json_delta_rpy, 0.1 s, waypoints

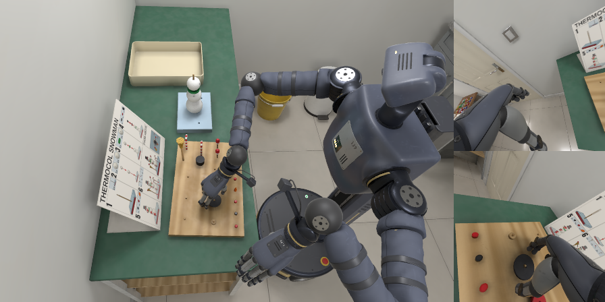R 539 23 46, 0 0 -100, 83 56 0, 72, tips 15 3 124, 24 90 125, 7 90 125, -10 40 66, -21 39 60. L 462 316 349, 0 0 -100, -92 -38 0, 96, tips 15 12 123, 21 -106 124, 4 -106 125, -13 -107 122, -28 -104 102. Base. Camera 619 469 1090, -12 -53 -84, -99 11 7

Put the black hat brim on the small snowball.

{"right": {"position": {"x": -0.2, "y": -0.1, "z": -7.0}, "grip": 0.74, "thumb": {"thumb_x": -0.1, "thumb_y": 0.8, "thumb_z": 0.0}, "index": {"index_x": -0.3, "index_y": 0.3, "index_z": 0.0}, "middle": {"middle_x": 0.0, "middle_y": -0.2, "middle_z": 0.0}, "ring": {"ring_x": -0.1, "ring_y": 0.0, "ring_z": -0.1}, "little": {"little_x": 0.2, "little_y": -0.1, "little_z": 0.1}}, "left": {"position": {"x": -0.7, "y": -0.2, "z": 0.3}}, "base": {"forward": -0.3, "left": 0.0, "turn_left": 0.0}}
